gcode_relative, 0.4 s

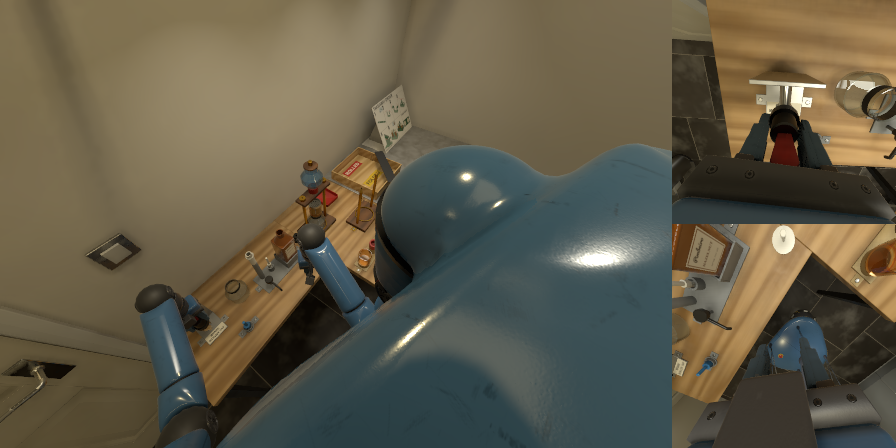R 368 -273 184, 5 -1 -100, -64 -77 -2, 44. L 555 99 121, 0 0 -100, -2 -100 0, 40. Base. Camera 80 -56 914, 40 -46 -79, -75 -66 0

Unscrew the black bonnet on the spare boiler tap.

T2 G91 G1 X0.2 Y-0.1 Z-0.4 A0.0 B0.0 C0.0 S20.1
